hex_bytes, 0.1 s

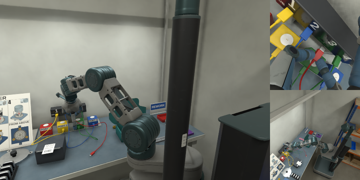R -399 434 942, -20 81 55, 93 -2 37, 8, tips 0 -13 156, 113 0 146, 0 15 158, -97 0 156. Base. Camera 543, 0 27 96, 100 0 0

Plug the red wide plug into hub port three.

8247FD815800800800FFF800800800800800800800800800800800800800800800
